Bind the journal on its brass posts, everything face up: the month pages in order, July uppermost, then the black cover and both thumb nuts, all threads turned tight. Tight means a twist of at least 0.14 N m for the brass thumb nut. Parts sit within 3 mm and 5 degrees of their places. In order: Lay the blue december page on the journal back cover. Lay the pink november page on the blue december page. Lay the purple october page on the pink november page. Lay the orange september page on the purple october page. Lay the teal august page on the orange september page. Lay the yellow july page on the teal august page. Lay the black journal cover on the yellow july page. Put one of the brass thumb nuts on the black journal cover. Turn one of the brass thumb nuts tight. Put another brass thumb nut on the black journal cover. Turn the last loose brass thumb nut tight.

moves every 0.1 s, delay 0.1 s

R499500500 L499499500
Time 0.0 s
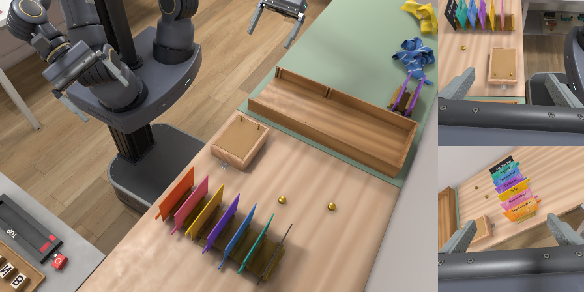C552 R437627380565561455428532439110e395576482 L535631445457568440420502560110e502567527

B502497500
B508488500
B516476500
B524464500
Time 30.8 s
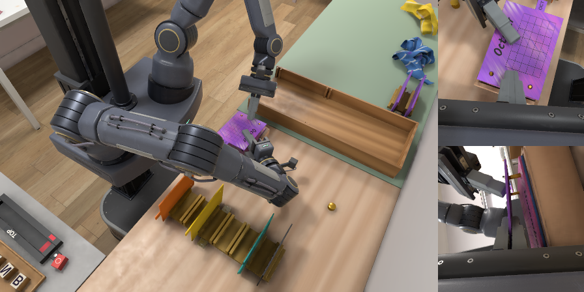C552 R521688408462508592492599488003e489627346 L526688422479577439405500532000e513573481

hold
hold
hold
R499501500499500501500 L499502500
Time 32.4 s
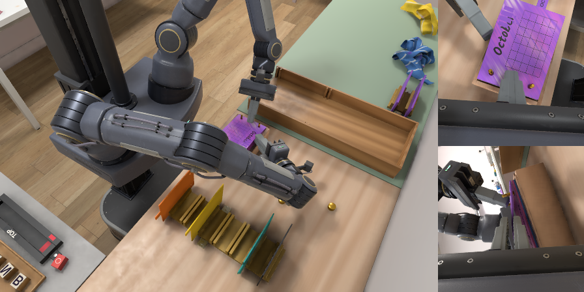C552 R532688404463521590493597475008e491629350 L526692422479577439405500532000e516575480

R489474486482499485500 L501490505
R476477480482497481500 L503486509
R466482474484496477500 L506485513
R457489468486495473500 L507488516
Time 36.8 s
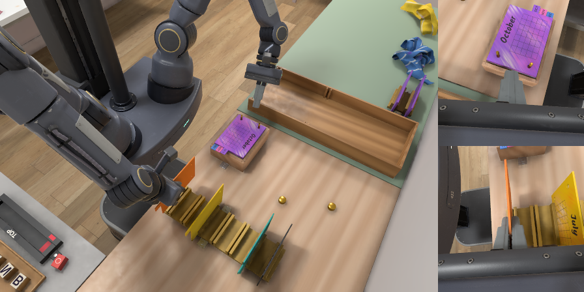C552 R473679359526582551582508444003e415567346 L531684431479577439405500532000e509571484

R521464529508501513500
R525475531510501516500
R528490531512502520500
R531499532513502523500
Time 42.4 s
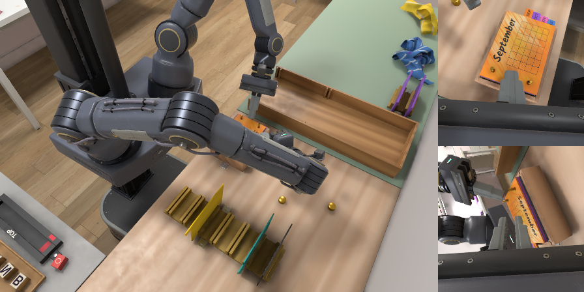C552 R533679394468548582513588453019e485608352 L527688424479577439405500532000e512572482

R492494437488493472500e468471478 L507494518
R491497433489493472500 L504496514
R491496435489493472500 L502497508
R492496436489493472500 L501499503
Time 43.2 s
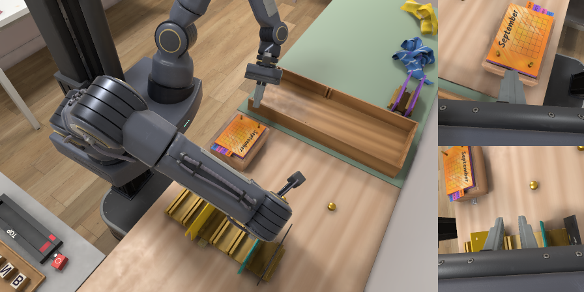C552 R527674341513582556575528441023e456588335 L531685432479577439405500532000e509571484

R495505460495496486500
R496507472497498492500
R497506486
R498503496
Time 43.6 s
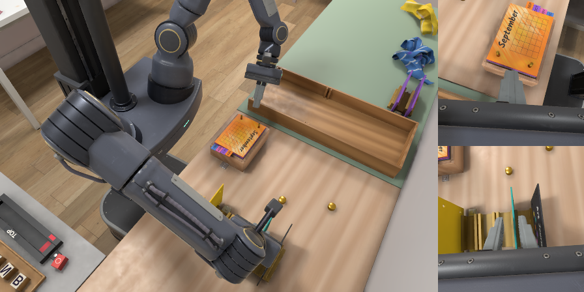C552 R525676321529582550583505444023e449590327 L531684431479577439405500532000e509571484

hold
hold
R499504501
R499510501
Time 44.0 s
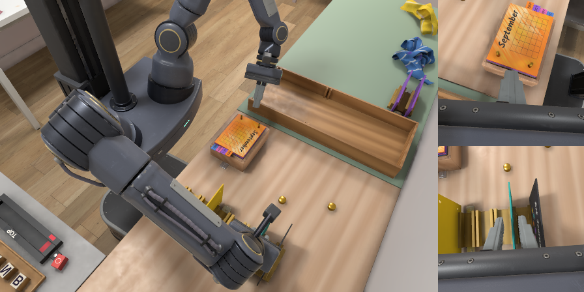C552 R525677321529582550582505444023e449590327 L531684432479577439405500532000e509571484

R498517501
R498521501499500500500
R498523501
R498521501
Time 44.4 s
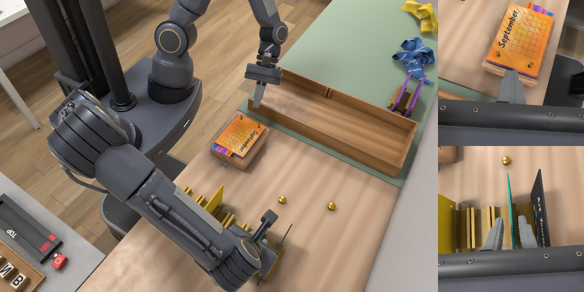C552 R524686321529582549583505444023e451594325 L531684431479577439405500532000e509571484

R498516501
R499510500
hold
hold
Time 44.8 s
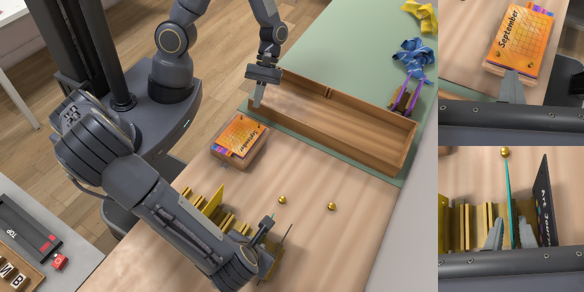C552 R524691321529582549583505444023e452596324 L531684431479577439405500532000e509571484

R499499501500500500478
hold
hold
hold
hold
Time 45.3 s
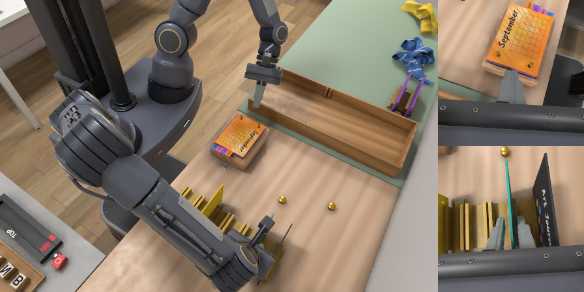C552 R524691321529582549583505444011e452596324 L531684431479577439405500532000e509571484

hold
hold
hold
R500491500
R501482501
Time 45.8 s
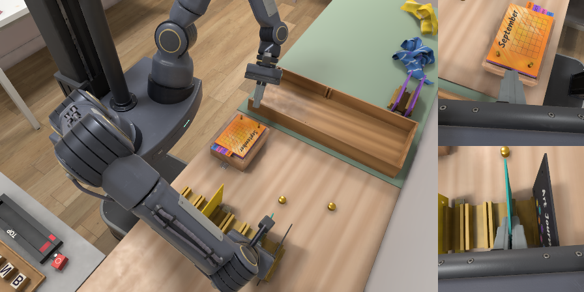C552 R524691321529582549583505444003e452596324 L531685431479577439405500532000e509571484

R504469506501500502500
R508459513503500504500
R511455521504500507500
R512455529506501510500
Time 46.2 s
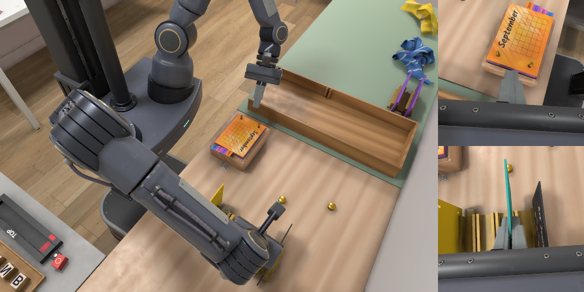C552 R527677325525582551582510444003e452591328 L531684431479577439405500532000e509571484

R509465538508501514500
R504475546510501517500
R498489553512501521500
R494500557514502523500
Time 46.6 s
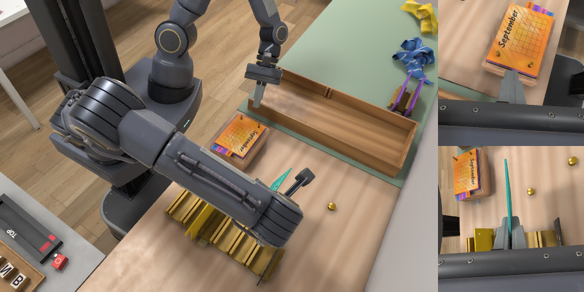C552 R530663345505577563574540446003e460589337 L531685432479577439405500532000e509571484

R491507560515502525500
R489510561514502525500
R490512560514502525500
R490514559514502525500
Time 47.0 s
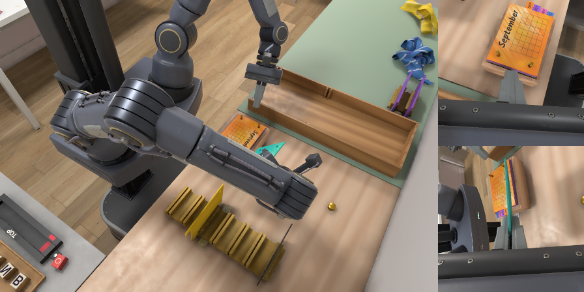C552 R527667368483562577554571455003e468593341 L531685432479577439405500532000e509571484

R489517557515502525500
R489517555514502524500
R490517552513502523500e523532506
R492517547512502521500
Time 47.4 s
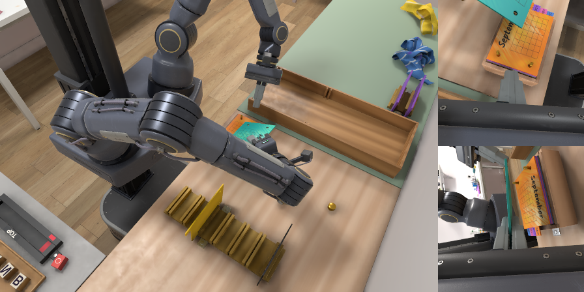C552 R523674393467535588522593471003e479604345 L531685432479577439405500532000e509571484

R494516535510502517500
R495515524508502513500
R497514514506501509500
R499513506504501506500
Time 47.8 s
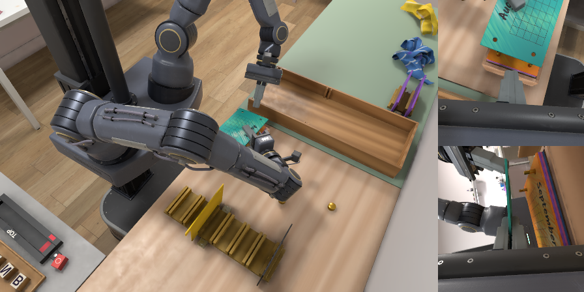C552 R520681407463513592498599485003e486617347 L531685432479577439405500532000e509571484

R499510502502501504500
R499507500501500502500
R499503500501500501500
hold
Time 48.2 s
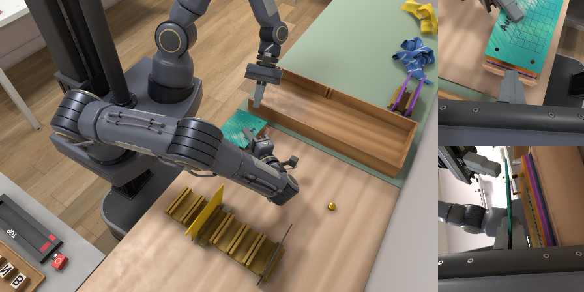C552 R521685408463508593492599489003e489624347 L531685432479577439405500532000e509571484

hold
hold
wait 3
R498500500 L496500495
L494500490
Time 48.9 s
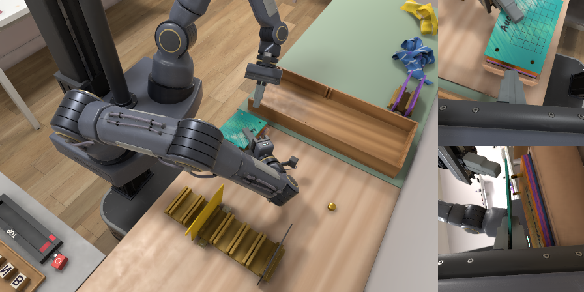C552 R521685408463508593492599489003e489624347 L531685431479577439405500532000e509571484

L491501483
R499501500 L489502480
R499502500 L490503482
R498502500 L492504487
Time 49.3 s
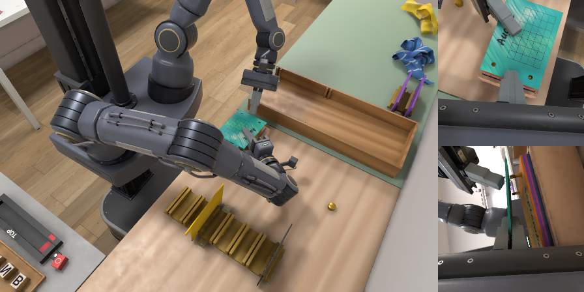C552 R520686408463508593492599489003e489624347 L527686424479577439405500532000e510571482

R498503500499499500500 L496505493
R499505500498499501500 L498507497
R499505500497500502500 L499508500
R499504500497500502500 L499508501
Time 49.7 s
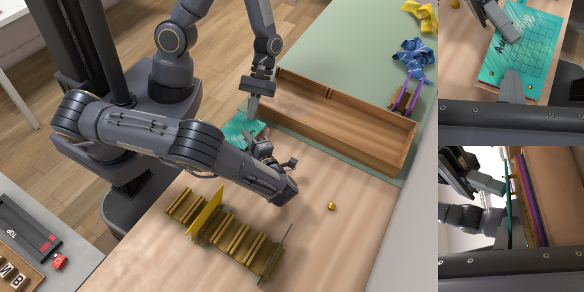C552 R520688408462509592491599487003e489625348 L526688421479577439405500532000e512573481

R499502500498500501500
hold
hold
hold
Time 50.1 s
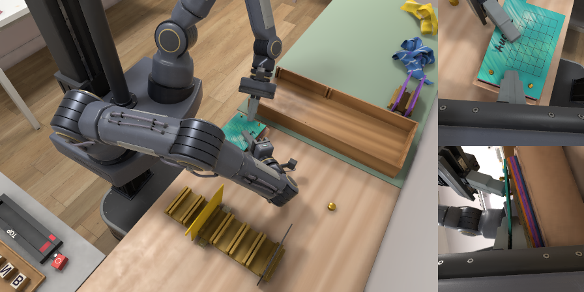C552 R520689408462511592489598484003e490625348 L526690422479577439405500532000e514574480

R499499500499500500510
R499499500499500500506
R499500500500500500500
hold
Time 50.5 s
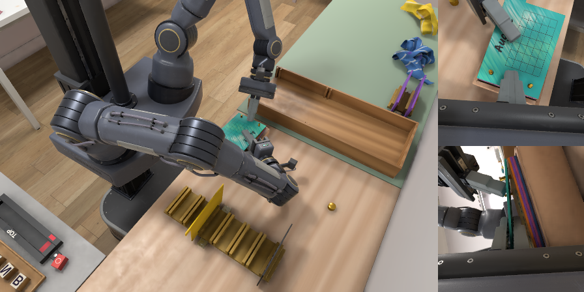C552 R520689408462511592489598484013e490624348 L526690422479577439405500532000e514574480

R502500499
R507500497499500499500
R515499494498500499500
R522498491497500498500
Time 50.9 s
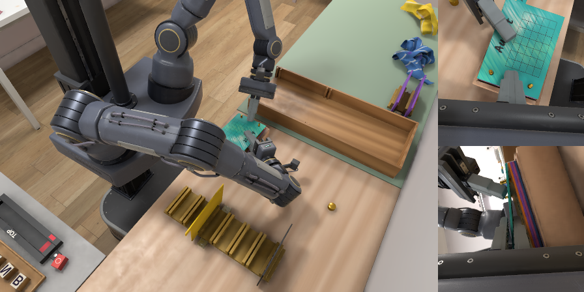C552 R523689407462512592490598483008e490625349 L526690422479577439405500532000e514574480

R523494490494500497500
R519488490491500496500
R511481489487500492515 L499498501
R500475486483499488500 L501494503
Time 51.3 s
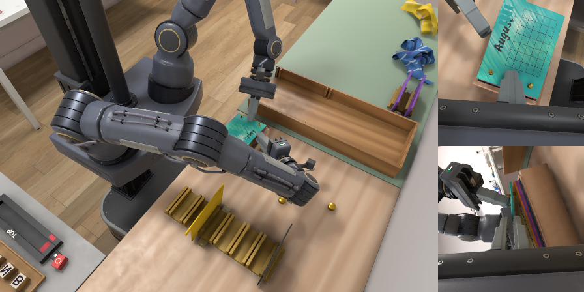C552 R533684402464528589497595469008e490622352 L526690422479577439405500532000e514574481

R489475479482498483500 L503490507
R480480471483497478500 L505488512
R474488463485496475500 L507489515
R470493456487494473500 L508493517
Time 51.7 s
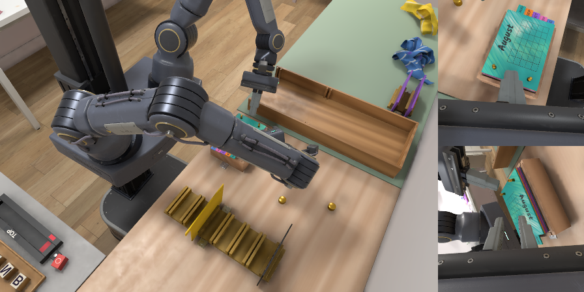C552 R527676393472555579522583449023e482602352 L528686426479576439405500532000e511572482

R468496453489493473500 L505496515
R467497452489493472500 L504497511
R467497453489493472500 L501498505
R466496451488492471500 L500499502
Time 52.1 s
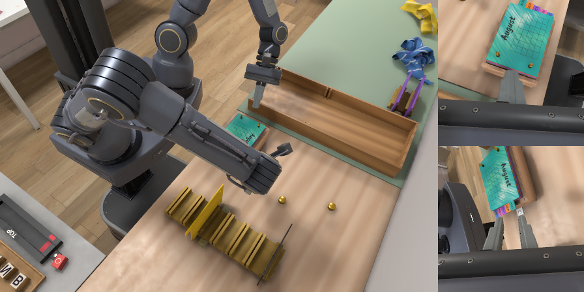C552 R513675372493576565557556440023e461583346 L531684431479577439405500532000e509571484

R468496454489492472500
R470496455490493474500
R472499459491494478500
R475504465493495483500
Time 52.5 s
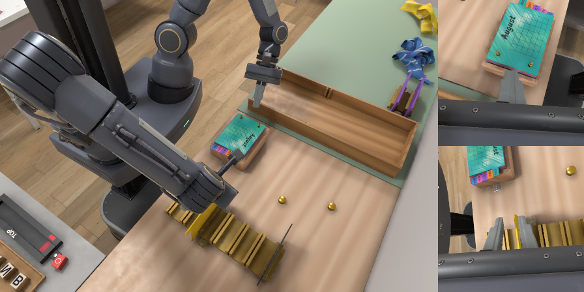C552 R500674352520582553579519441023e436573341 L531684432479577439405500532000e509571484

R481507475496496489500
R489507485
R494505493499500499500
R497502498
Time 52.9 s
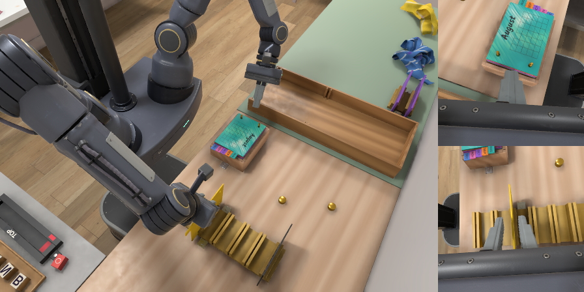C552 R493676343529582550583505444023e427572339 L531684431479577439405500532000e509571484

R499500500500500500500
hold
hold
R499499501
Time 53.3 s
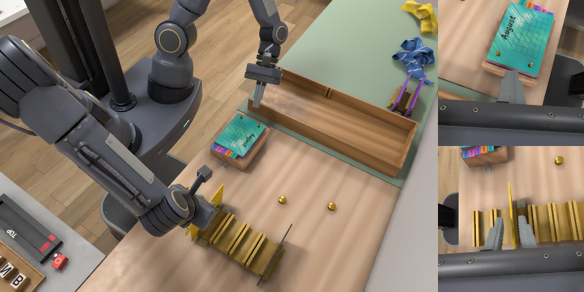C552 R493677342529582550583505444023e427573339 L531684431479577439405500532000e509571484

hold
R499504500
R498510499
R498516500
R498520501
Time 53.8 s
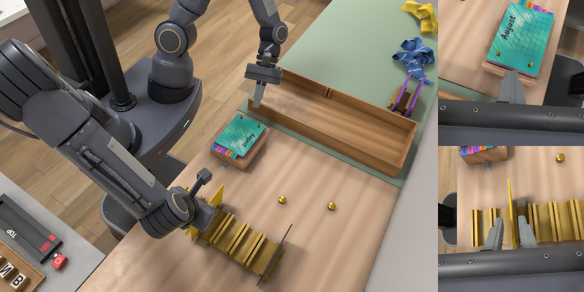C552 R493680342529582550583505444023e428573338 L531684432479577439405500532000e509571484

R498523501
R498521500
R498516501
R499510501
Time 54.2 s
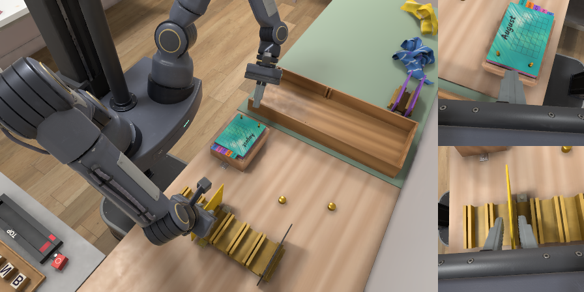C552 R492689342529582550583505444023e433577333 L531684431479577439405500532000e509571484

R499504500
hold
hold
R500499501499500500478
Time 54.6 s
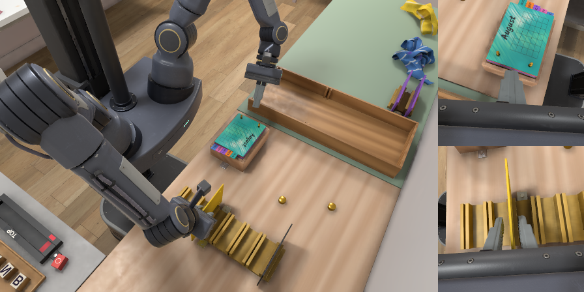C552 R492691342529582550583505444023e434579332 L531684432479577439405500532000e509571484

hold
hold
hold
hold
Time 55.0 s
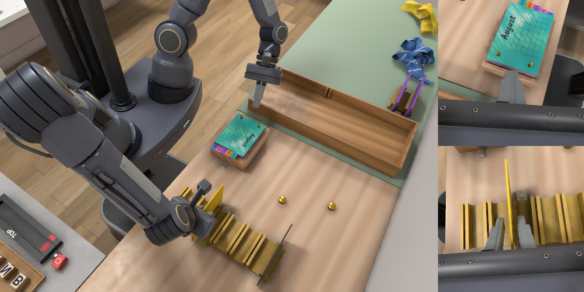C552 R492691342529582549583504444013e434579332 L531684432479577439405500532000e509571484

hold
hold
hold
R499492500
R500482501501500500500
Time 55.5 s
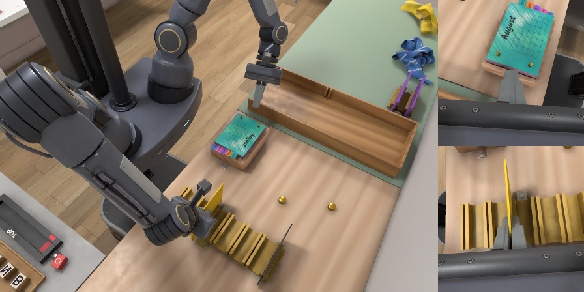C552 R492691342529582549583504444003e434579332 L531684431479577439405500532000e509571484

R504469506501500502500
R508460512502500504500
R512456519504500507500
R516455526506501510500
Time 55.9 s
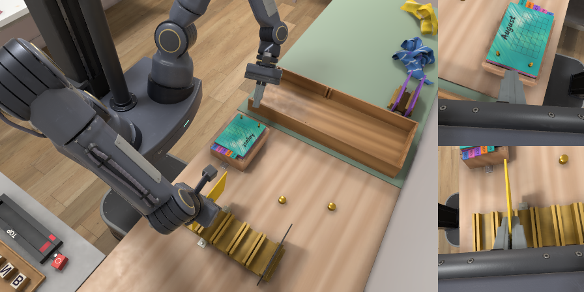C552 R495677346526582551582509444003e430573338 L531684432479577439405500532000e509571484

R517465532508501513500
R517475537510501516500
R516489539512501520500
R516499541513502523500e542517497
